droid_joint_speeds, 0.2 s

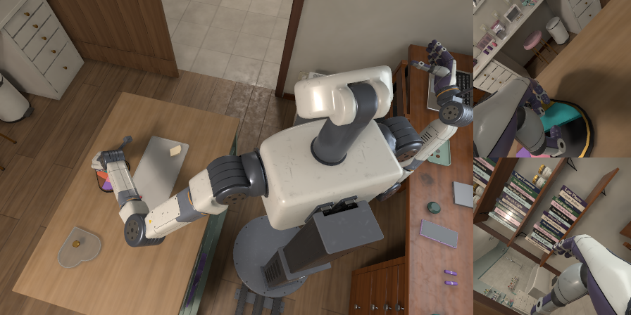R joints -6 15 75 137 77 -67 65, 347 -491 468, 87 48 9, 48 -88 3, 96, tips 15 -12 123, 21 106 124, 4 106 125, -13 107 122, -28 104 102. L joints -6 50 7 77 26 -51 44, 446 650 15, 1 0 -100, -67 -74 -1, 25, tips 16 -18 106, 17 -74 107, 6 -43 74, -10 -40 64, -22 -39 59. Torso joints 853. Base. Camera -196 283 1164, 43 -12 -90, -26 -97 1

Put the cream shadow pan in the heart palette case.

[0.00, 0.00, 0.00, 0.00, 0.00, 0.00, 0.00, 0.00, 0.000, 0.000, 0.000, 0.000, 0.000, 0.000, 0.000, 0.000, 0.000, 0.000, 0.000, 0.000, 0.000, 0.000, 0.000, -0.04, 0.02, 0.03, 0.09, 0.00, -0.06, 0.03, 0.73, 0.000, 0.000, 0.000, 0.000, 0.000, 0.000, 0.000, 0.000, 0.000, 0.000, 0.000, 0.006, 0.000, 0.000, 0.000, 0.000, 0.000, 0.000, 0.00]
